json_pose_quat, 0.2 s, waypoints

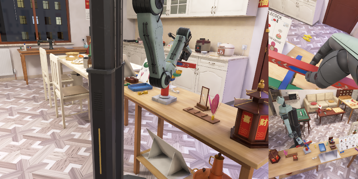R 219 514 312, -33 23 -92, 55 84 1, 4, tips 20 39 148, 22 72 150, 8 52 79, -14 49 71. Base. Camera 260 -959 556, -23 92 -31, 97 24 2
{"arm": {"position": [0.219, 0.514, 0.312], "rotation": [0.194, -0.278, -0.939, -0.064], "gripper": 0.004, "thumb": [0.020, 0.039, 0.148], "index": [0.022, 0.072, 0.150], "middle": [0.008, 0.052, 0.079], "ring": [-0.014, 0.049, 0.071]}, "base": [0.000, 0.000, 0.000]}

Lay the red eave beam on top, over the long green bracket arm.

{"arm": {"position": [0.171, 0.513, 0.309], "rotation": [0.197, -0.276, -0.939, -0.062], "gripper": 0.000, "thumb": [0.024, 0.060, 0.141], "index": [0.025, 0.051, 0.142], "middle": [0.008, 0.052, 0.080], "ring": [-0.014, 0.049, 0.072]}}
